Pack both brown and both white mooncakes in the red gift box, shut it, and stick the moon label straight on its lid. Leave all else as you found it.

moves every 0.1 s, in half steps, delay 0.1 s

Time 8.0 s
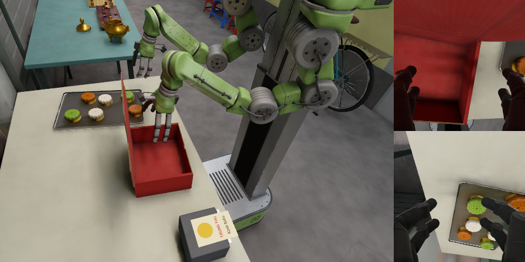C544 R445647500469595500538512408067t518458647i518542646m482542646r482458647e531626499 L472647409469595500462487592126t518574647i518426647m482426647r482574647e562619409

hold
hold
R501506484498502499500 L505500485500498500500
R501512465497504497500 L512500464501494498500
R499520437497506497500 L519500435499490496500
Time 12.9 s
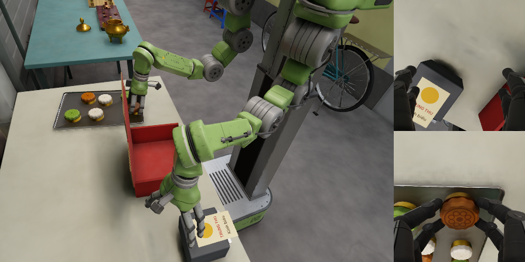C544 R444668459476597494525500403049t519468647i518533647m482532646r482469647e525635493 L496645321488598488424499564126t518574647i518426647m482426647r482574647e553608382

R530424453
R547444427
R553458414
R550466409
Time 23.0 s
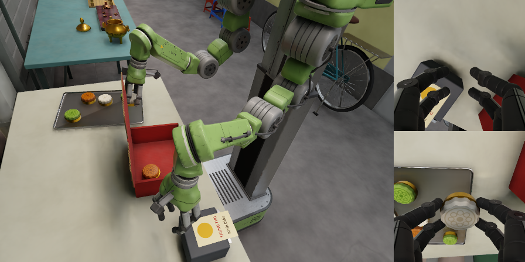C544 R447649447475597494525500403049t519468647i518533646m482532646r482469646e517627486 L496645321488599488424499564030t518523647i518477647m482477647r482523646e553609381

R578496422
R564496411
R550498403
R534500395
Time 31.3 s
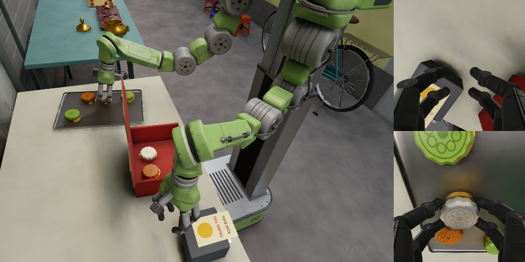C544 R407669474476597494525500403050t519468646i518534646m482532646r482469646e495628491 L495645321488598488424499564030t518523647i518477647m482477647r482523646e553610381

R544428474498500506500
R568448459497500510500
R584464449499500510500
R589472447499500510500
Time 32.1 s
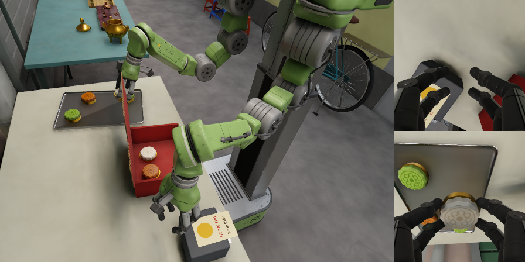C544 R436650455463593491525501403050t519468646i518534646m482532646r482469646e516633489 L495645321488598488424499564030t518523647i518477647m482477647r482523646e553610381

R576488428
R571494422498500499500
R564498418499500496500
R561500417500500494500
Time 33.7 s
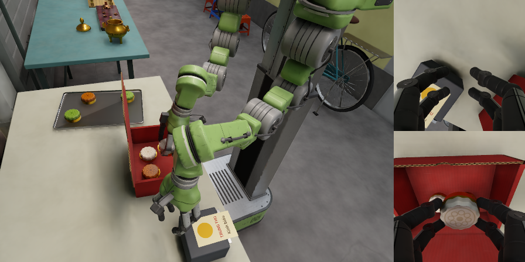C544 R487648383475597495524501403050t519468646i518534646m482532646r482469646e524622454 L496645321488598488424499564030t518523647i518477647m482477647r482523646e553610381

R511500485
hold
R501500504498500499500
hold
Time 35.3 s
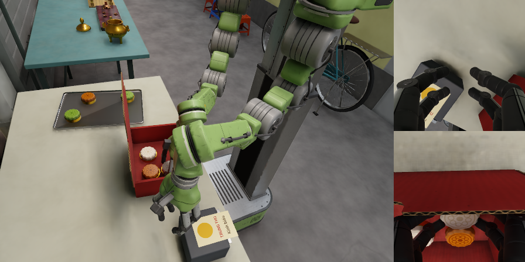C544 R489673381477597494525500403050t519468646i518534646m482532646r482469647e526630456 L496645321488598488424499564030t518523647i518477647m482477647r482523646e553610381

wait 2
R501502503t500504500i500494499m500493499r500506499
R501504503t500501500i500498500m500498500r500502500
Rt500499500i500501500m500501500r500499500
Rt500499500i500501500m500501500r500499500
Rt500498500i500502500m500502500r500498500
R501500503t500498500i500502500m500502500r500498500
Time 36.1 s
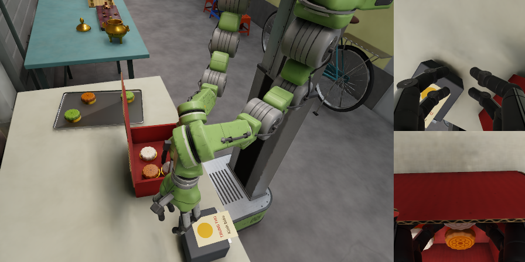C544 R489674381476597494525500403053t519466646i518535646m482533646r482468647e526631456 L496645321488598488424499564030t518523647i518477647m482477647r482523646e553610381

R502486501t500494500i500506500m500507500r500492500
R502466501t500493500i500507500m500508500r500491500
R501436504i500505500
R499414508
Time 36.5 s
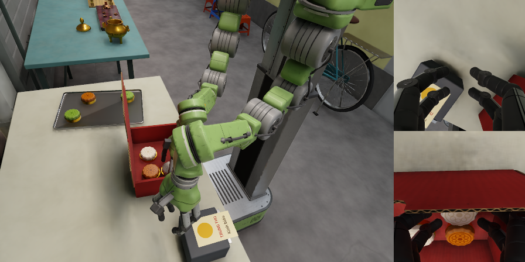C544 R489670380477597494525500403063t519461647i518540646m482539647r482462647e526630456 L495645321488598488424499564030t518523647i518477647m482477647r482523646e553610381

R492404518502502501500
R485410533501504503500
R469442557499506504500
R455476582499508504500
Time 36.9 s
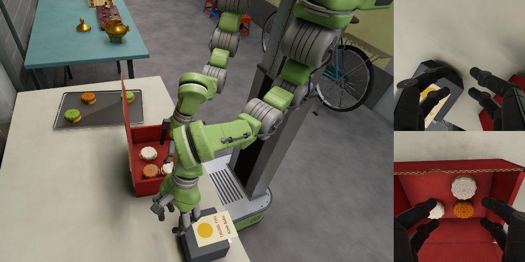C544 R488653383476597494524500403067t519458646i518542646m482542646r482458647e525624454 L496645321488599488424499564030t518523647i518477647m482477647r482523646e553610381

R446496594498508506500
R446502596500510506500
R444504595500510506500
R444506595499510508500
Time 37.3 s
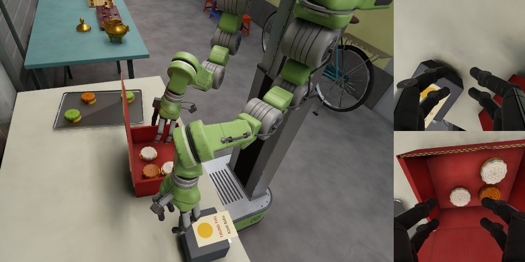C544 R477647403472596493518498402067t519458646i518542646m482542646r482458647e523627466 L495645321488598488424499564030t518523647i518477647m482477647r482523646e553610381

R446508596499510508500
R446506596500510506500
R446506596498510506500
R446506596498510508500
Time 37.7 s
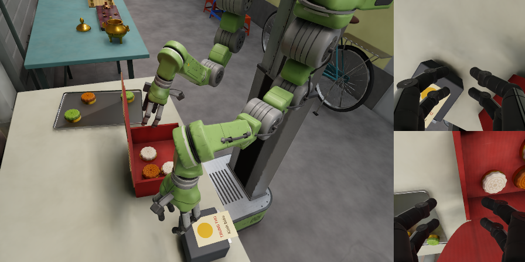C544 R464648423467594494512498401067t519458646i518542646m482542646r482458647e524632478 L496645321488598488424499564030t518523647i518477647m482477647r482523646e553610381

R446506594499510508500
R445504592500510506500
R439506590501510504500
R435508584501508504500
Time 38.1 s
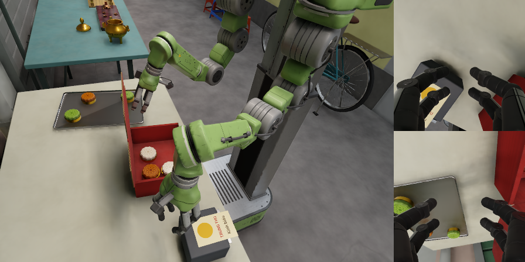C544 R452649443462592495505496400067t519458646i518542646m482542646r482458647e524636487 L496645321488598488424499564030t518523647i518477647m482477647r482523646e553610381

R425512575499506502500
R416514563501506498500
R409516553501504496500
R404518543504502495500
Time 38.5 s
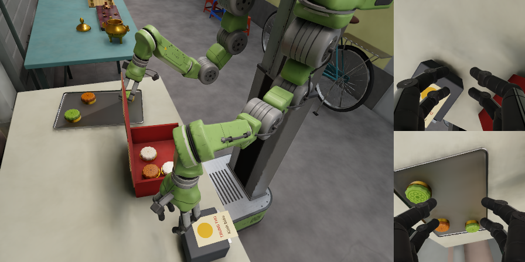C544 R438650458461592496500495400067t519458646i518542646m482542646r482458647e518636489 L496645321488598488424499564030t518523647i518477647m482477647r482523646e553610381

R400518535504500493500
R400518531502500492500
R400518531502500492500
R400518531502500492500
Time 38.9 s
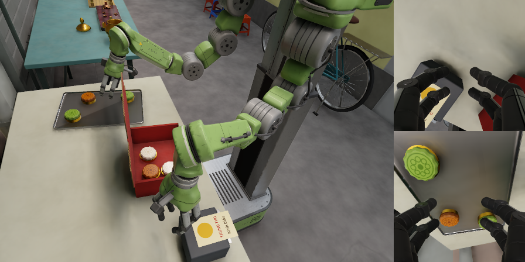C544 R417654467467594498499498400067t519458646i518542646m482542646r482458647e501631488 L495645321488598488424499564030t518523647i518477647m482477647r482523646e553610381

R402516529502500492500
R410516526502500492500
R433512520
R456508511501500498500
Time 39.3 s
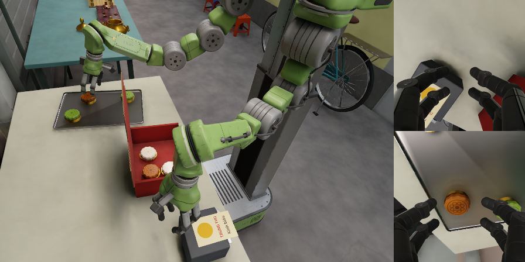C544 R393659474475597500499500400067t519458646i518542646m482542646r482458647e482620488 L495645321488598488424499564030t518523647i518477647m482477647r482523646e553610381

R480504504
hold
hold
hold
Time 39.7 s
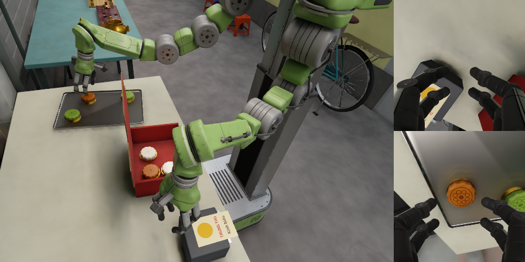C544 R387660476476597501499500400067t519458646i518542646m482542646r482458647e477615489 L495645321488598488424499564030t518523647i518477647m482477647r482523646e553610381

hold
R503500499
hold
Re499486497
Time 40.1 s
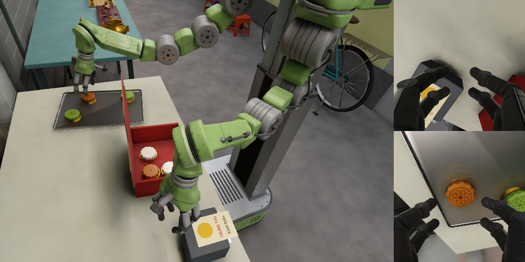C544 R387660476476597500499500400067t519458646i518542646m482542646r482458647e477615489 L495645321488598488424499564030t518523647i518477647m482477647r482523646e553610381

R500500500
hold
hold
R502514501t499505500i500495500m500495500r500505500
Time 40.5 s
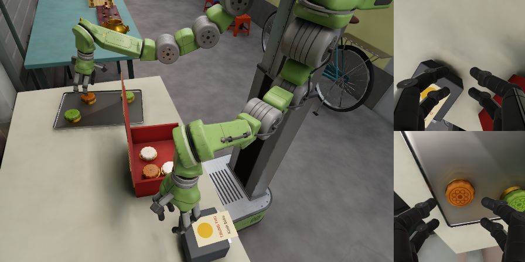C544 R387660476476597500499500400067t519458646i518542646m482542646r482458647e477614488 L495645321488598488424499564030t518523647i518477647m482477647r482523646e553610381

R502528501
R503546499t500505500i500495500m500495500r500505500
R501558498t500505500i500495500m500495500r500505500
R500552500t500505500i500495500m500495500r500505500
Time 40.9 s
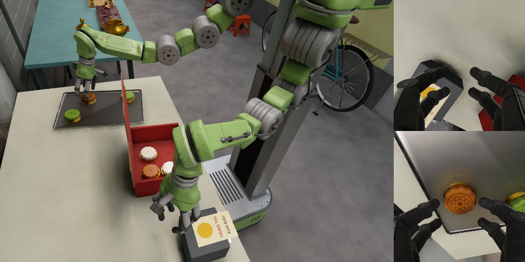C544 R387667475476597501499500400058t518463647i518537646m482537646r482463647e478616489 L495645321488598488424499564030t518523647i518477647m482477647r482523646e553610381

R502536501t500505500i500495500m500495500r500505500
Rt500499500i500500501m500495500r500505500
R502506501t500499500i500501500m500495500r500505500
Rt500503500i500497500m500497500r500503500
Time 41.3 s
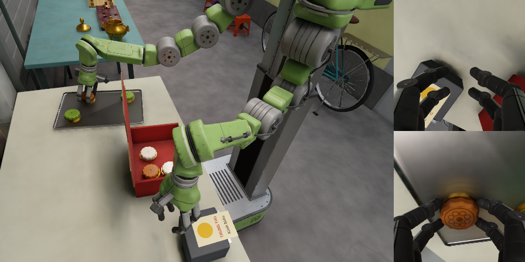C544 R387673475476597501499500400052t518466647i518535647m482533647r482467647e478617489 L495645321488598488424499564030t518523647i518477647m482477647r482523646e553610381

Rt500508499i500490498m500492498r500508498
Ri500490498m500491498r500509498
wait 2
R502498501
R501484503
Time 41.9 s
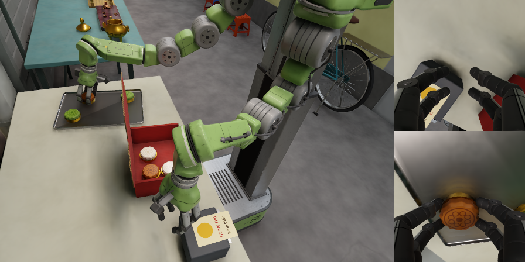C544 R387673475476597501499500400048t518468647i518533646m482531646r482468646e478617489 L495645321488598488424499564030t518523647i518477647m482477647r482523646e553610381

R502464501
R509436497
R526420490499496502500
R556432476500492506500
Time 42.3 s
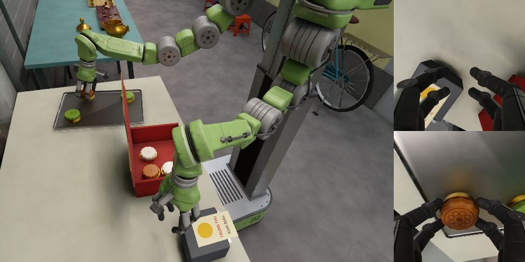C544 R388666475476597500499500400048t518468647i518533646m482531646r482468646e479617488 L495645321488598488424499564030t518523647i518477647m482477647r482523646e553610381

R585458464499490508500
R600476459499488508500
R602480457499486508500
R603484455500486506500
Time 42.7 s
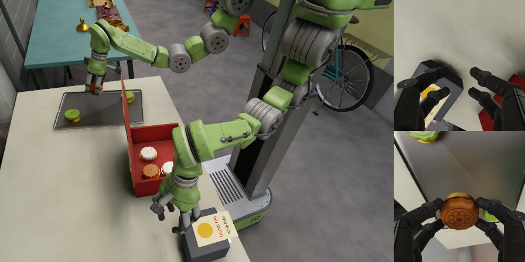C544 R403654468469595498506500400048t518468647i518533646m482531646r482468646e492625487 L495645321488599488424499564030t518523647i518477647m482477647r482523646e553610381

R603484455498488506500
R602484457498488508500
R601486455499486508500
R600486450500488506500
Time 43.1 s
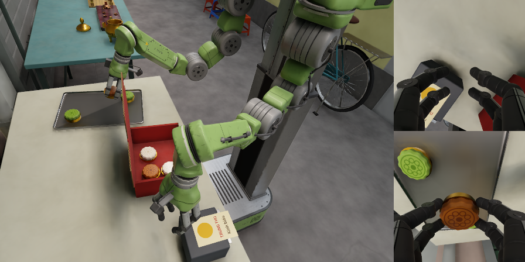C544 R422651460464593494514499401048t518468647i518533646m482531646r482468646e509632487 L495645321488599488424499564030t518523647i518477647m482477647r482523646e553610381

R598488445499490502500
R592492437500492500500
R586496429501494496500
R580500423502496494500
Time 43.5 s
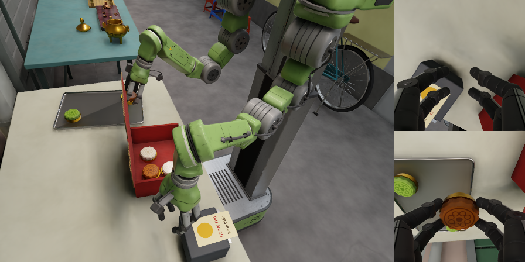C544 R445647447461592491523500403048t518468647i518533646m482531646r482468646e522635488 L496645321488598488424499564030t518523647i518477647m482477647r482523646e553610381

R573502418501498492500
R571504416501498490500
R570502413501498490500
R570504413501500490500
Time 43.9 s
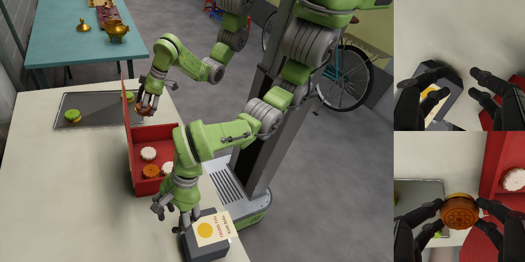C544 R462647429466594492524500403048t518468647i518533646m482531646r482468646e525632482 L495645321488598488424499564030t518523647i518477647m482477647r482523646e553610381

R569502415501500490500
R567502417501498490500
R563502422501498490500
R548502442501500492500
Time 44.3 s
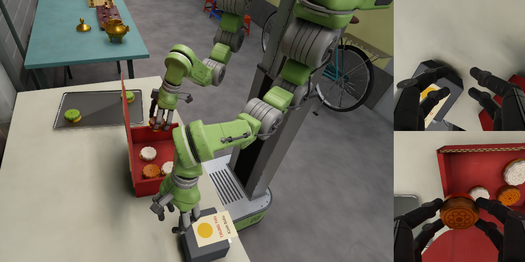C544 R476648410472596494525501403048t518468647i518533646m482531646r482468646e525628472 L495645321488598488424499564030t518523647i518477647m482477647r482523646e553610381

R531500464
R516500484499500497500
hold
hold
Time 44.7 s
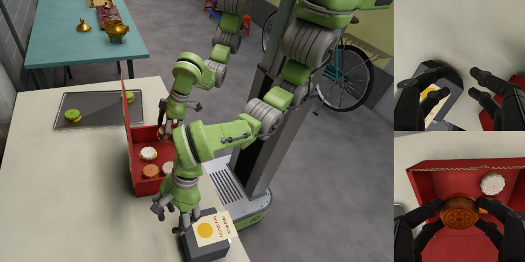C544 R484648401476597495524501403048t518468647i518533646m482531646r482468646e525626466 L496645321488598488424499564030t518523647i518477647m482477647r482523646e553610381

hold
hold
hold
R501502504
hold
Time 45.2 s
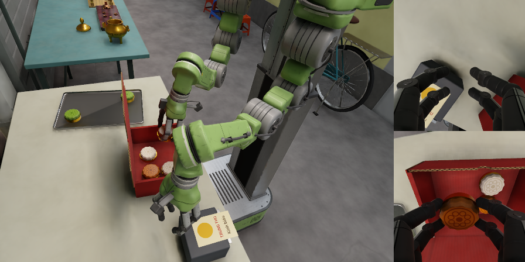C544 R484648401476597494525500403048t518468647i518533646m482531646r482468646e525626466 L495645321488598488424499564030t518523647i518477647m482477647r482523646e553610381

hold
hold
R501512503
R501526503
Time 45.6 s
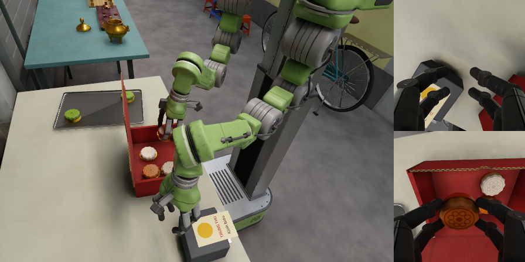C544 R484648401476597494525500403048t518468647i518533646m482531646r482468646e525626466 L495645321488598488424499564030t518523647i518477647m482477647r482523646e553610381

R499546502e504520514
R499564502
R501576503
R501574503
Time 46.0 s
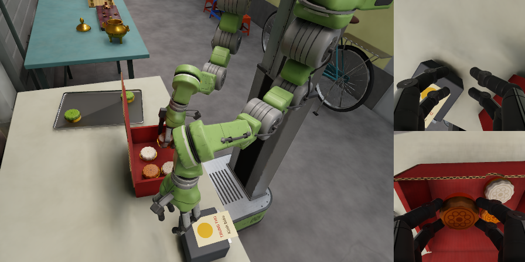C544 R484660401476597495525501403048t518468647i518533646m482531646r482468646e526631469 L495645321488598488424499564030t518523647i518477647m482477647r482523646e553610381

R501560503
R501544503
R501530503
R501522503
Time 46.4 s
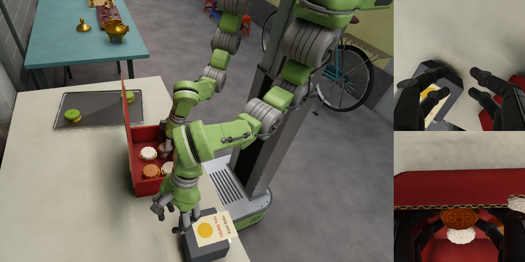C544 R484671402476597495525501403048t518468647i518533646m482531646r482468646e527636472 L495645321488598488424499564030t518523647i518477647m482477647r482523646e553610381

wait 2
R502500501
hold
R501502503t500504499i500494499m500494499r500506499
Rt500501500i500498500m500498500r500502500
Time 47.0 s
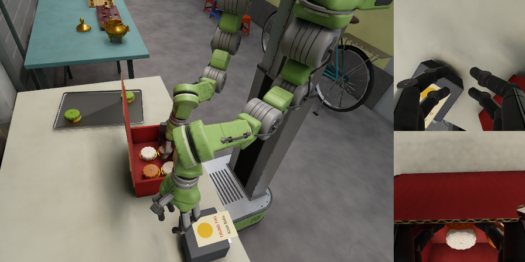C544 R484673402476597494525500403048t518468647i518533646m482531646r482468646e528637472 L495645321488598488424499564030t518523647i518477647m482477647r482523646e553610381

R501504503t500499500i500501500m500501500r500499500
Rt500499500i500501500m500501500r500499500
Rt500498500i500502500m500502500r500498500
Rt500497500i500502500m500502500r500498500
R502500501t500494500i500506500m500506500r500494500
R502488501t500492500i500510500m500508500r500492500
R500472500i500508500
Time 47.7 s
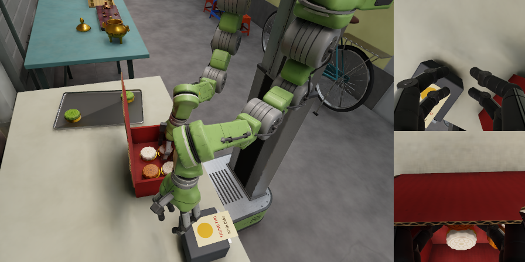C544 R484674402476597494525500403054t519465647i518535647m482534646r482465647e528637473 L495645321488598488424499564030t518523647i518477647m482477647r482523646e553610381

R500448500i500503500
R502426501
R501412498500498500500
R497408497500494500500
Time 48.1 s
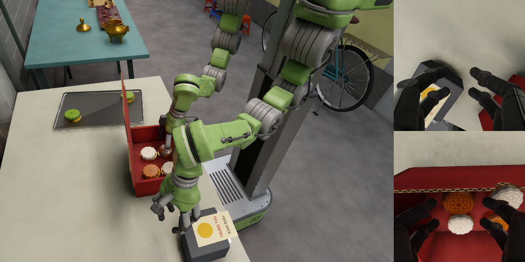C544 R484663401476597494525500403069t519458647i518543647m482541646r482458647e527634470 L495645321488598488424499564030t518523647i518477647m482477647r482523646e553610381

R481420507500486500500
R465440522500474500500
R456458532500468500500
R457470535499468502500
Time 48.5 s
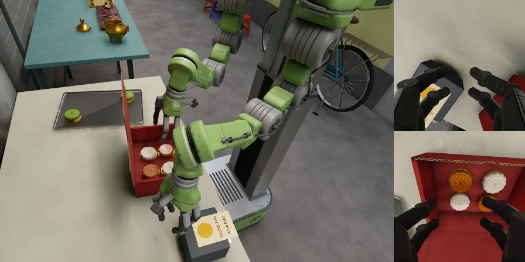C544 R480645403477597491536500407068t519458647i518543647m482541646r482458647e524625468 L496645321488598488424499564030t518523647i518477647m482477647r482523646e553610381

R466482527499474502500
R477488520499482502500
R488496511500492500500
R497498503
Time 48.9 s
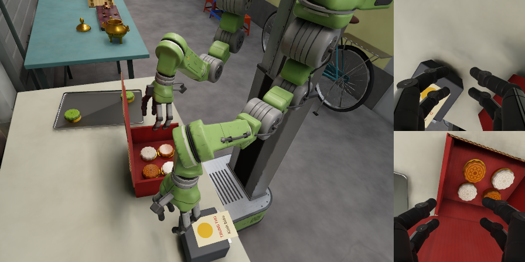C544 R472640408479597486553499415068t519458647i518543647m482541646r482458647e521623471 L495645321488598488424499564030t518523647i518477647m482477647r482523646e553610381

R502500501500500500500
hold
hold
hold
B499504500
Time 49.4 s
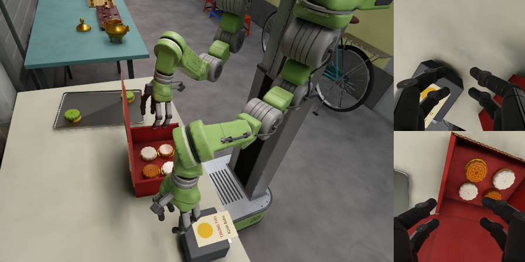C544 R472640409479597486554499416068t519458647i518543647m482541646r482458647e521622471 L496645321488598488424499564030t518523647i518477647m482477647r482523646e553610381

B495513499
B490526497
B486539496
B484547496
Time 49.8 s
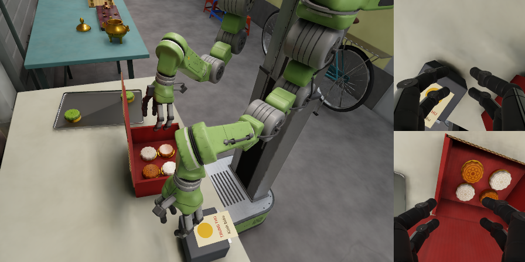C544 R475640406480597485554499416068t519458647i518543647m482541646r482458647e525622467 L498645318488598487424499565030t518523647i518477647m482477647r482523646e557610377

B483549496
B483547496
B485540496
B490529497
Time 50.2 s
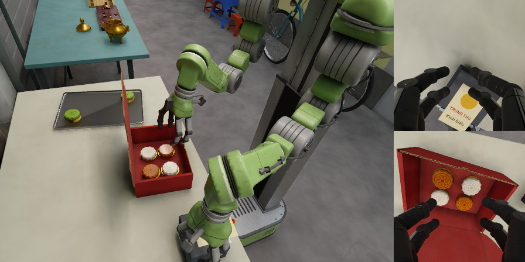C544 R490640389479597486553500415068t519458647i518543647m482541646r482458647e540622452 L513645301487598488425498566030t518523647i518477647m482477647r482523646e571610361

B495516498
hold
hold
hold
